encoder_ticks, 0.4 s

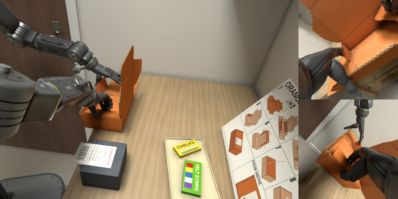R joints 75 34 -116 103 28 -28 32, 472 -40 917, 27 -6 -96, 33 94 3, 39, tips 14 17 104, 16 70 105, 3 66 105, -11 60 103, -23 62 92. L joints 11 34 -33 100 17 -46 23, 510 173 887, 16 -5 -99, -95 28 -16, 81, tips 7 19 99, 20 -116 87, 5 -107 101, -11 -111 87, -26 -105 70. Torso joints 863. Base. Camera 482 -645 1442, 21 77 -60, 97 -21 7
2896,2440,732,3219,2369,1733,2407,39,14,17,104,16,70,105,3,66,105,-11,60,103,-23,62,92,2169,2429,1668,3191,2242,1519,2315,81,7,19,99,20,-116,87,5,-107,101,-11,-111,87,-26,-105,70,863,0,0,2048

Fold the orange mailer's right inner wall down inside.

2743,2516,864,3200,2187,1887,2422,46,12,9,104,17,68,105,3,68,105,-11,69,103,-23,70,92,2174,2422,1665,3182,2237,1510,2316,81,11,22,98,19,-111,92,7,-106,102,-11,-111,87,-26,-106,70,863,0,0,2048
